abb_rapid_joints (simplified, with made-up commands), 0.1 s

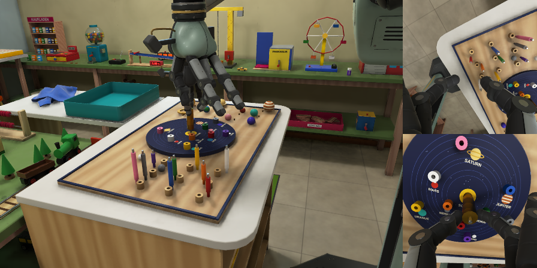R joints 101 -4 -121 71 -66 19 -118, 574 22 111, 2 -5 -100, 25 -97 6, 16, tips 0 -18 144, 23 87 141, 0 16 146, -23 87 141. L joints -24 122 26 128 -69 21 -61, 406 359 254, 0 -1 -100, 89 -45 0, 30, tips 0 25 145, 23 -101 131, 0 -23 147, -23 -101 131. Torso joints 759. Base. Camera 162 891 435, 36 -84 -40, -92 -38 -3
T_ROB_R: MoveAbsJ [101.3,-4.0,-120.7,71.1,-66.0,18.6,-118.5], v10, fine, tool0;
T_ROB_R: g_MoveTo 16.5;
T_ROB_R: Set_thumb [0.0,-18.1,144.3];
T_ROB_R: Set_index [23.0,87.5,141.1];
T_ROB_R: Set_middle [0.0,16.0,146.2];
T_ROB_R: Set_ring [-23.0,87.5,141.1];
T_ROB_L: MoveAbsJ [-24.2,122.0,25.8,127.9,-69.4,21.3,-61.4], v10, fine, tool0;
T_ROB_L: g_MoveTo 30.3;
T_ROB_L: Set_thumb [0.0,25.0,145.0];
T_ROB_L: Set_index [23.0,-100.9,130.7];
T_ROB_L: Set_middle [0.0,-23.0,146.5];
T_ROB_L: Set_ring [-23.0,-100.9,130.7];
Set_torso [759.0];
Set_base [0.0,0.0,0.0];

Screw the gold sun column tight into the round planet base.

T_ROB_R: MoveAbsJ [101.0,-4.1,-120.9,70.9,-65.8,18.4,-118.5], v30, fine, tool0;
T_ROB_R: g_MoveTo 1.9;
T_ROB_R: Set_thumb [0.0,-3.4,138.1];
T_ROB_R: Set_index [23.0,89.4,140.1];
T_ROB_R: Set_middle [0.0,-7.1,135.5];
T_ROB_R: Set_ring [-23.0,89.3,140.1];
T_ROB_L: MoveAbsJ [-24.2,122.0,25.8,127.8,-69.4,21.3,-61.4], v10, fine, tool0;
T_ROB_L: g_MoveTo 30.6;
T_ROB_L: Set_thumb [0.0,25.1,145.4];
T_ROB_L: Set_index [23.0,-103.2,128.5];
T_ROB_L: Set_middle [0.0,-23.4,146.6];
T_ROB_L: Set_ring [-23.0,-103.2,128.5];
Set_base [0.1,0.0,0.0];
